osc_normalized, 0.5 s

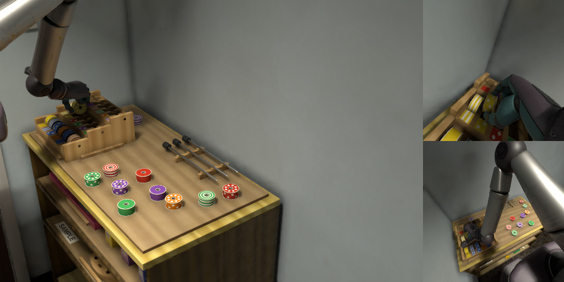R 470 290 111, 24 39 -89, 94 13 32, 27, tips 15 17 124, 15 73 125, 6 45 66, -10 42 58, -22 40 53. Base. Camera -114 -1224 784, 54 70 -46, 79 -61 0

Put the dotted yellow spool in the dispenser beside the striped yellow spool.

[0.000, -0.046, -0.040, 0.320, -0.008, 0.002, 0.76, 0.000, 0.000, 0.000, 0.000, 0.000, 0.000, 0.000, 0.000, 0.000, 0.000, 0.000, 0.000, 0.000, 0.000, 0.000, 0.000, 0.000, 0.000]
